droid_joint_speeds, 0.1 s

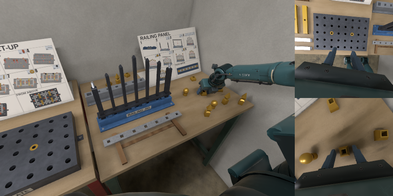R joints 91 72 -121 69 -89 36 22, 511 -602 17, 43 -16 -89, -36 -93 -1, 52. L joints 147 69 -120 125 -74 85 43, 387 273 313, 33 -6 -94, -17 -99 0, 45. Torso joints 354. Base. Head -27 41. Camera 105 -38 510, 67 -34 -66, -45 -89 0

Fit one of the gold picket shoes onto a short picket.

[-0.01, 0.00, 0.00, -0.01, 0.01, -0.01, 0.00, 0.89, 0.00, 0.00, 0.00, 0.00, 0.00, 0.00, 0.00, 0.59, 0.000, 0.000, 0.000, 0.00, 0.00, 0.00]
